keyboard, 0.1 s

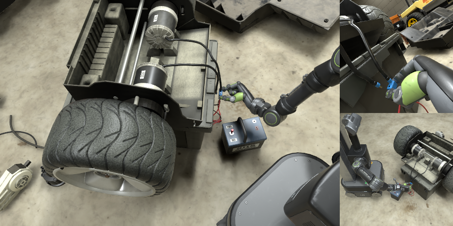R 115 896 561, -97 25 9, 8 -4 100, 10, tips 17 30 113, 20 61 112, 7 50 62, -13 48 55, -26 46 51. Camera 1119, -9 88 47, 99 10 0

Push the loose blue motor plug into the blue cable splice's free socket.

> a3 f1 x10
